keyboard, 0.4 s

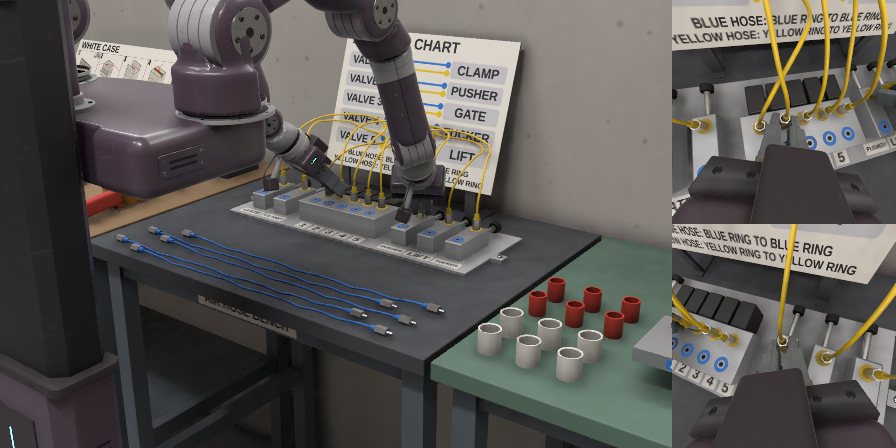R 152 553 1595, 14 72 68, 98 0 -19, 13. L -11 545 1703, 61 72 35, 50 0 -87, 13. Base. Camera 621, -1 34 94, 100 2 0

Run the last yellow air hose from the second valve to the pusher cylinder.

R> a1 f10 s1 x13 L> a1 f10 s1 x13
